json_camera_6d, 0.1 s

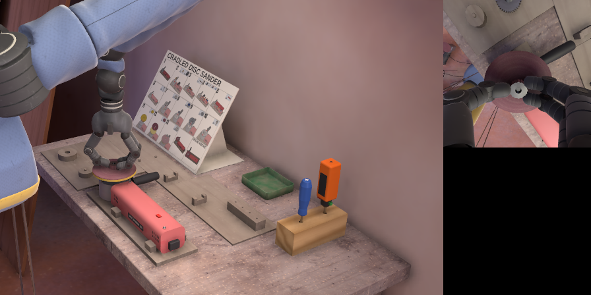R -307 53 1923, -4 90 44, 100 3 4, 19, tips 0 -21 158, 15 20 159, -15 21 160. Base. Camera 1026, 5 -89 -45
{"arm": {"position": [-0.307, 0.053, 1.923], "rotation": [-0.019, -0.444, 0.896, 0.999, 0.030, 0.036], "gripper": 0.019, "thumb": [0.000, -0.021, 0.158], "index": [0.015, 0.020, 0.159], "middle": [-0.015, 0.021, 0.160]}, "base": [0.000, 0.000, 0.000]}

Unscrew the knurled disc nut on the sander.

{"arm": {"position": [-0.308, 0.053, 1.923], "rotation": [-0.431, -0.418, 0.799, 0.901, -0.158, 0.404], "gripper": 0.004, "thumb": [0.000, -0.015, 0.155], "index": [0.015, 0.014, 0.157], "middle": [-0.015, 0.014, 0.157]}, "base": [0.000, 0.000, 0.000]}
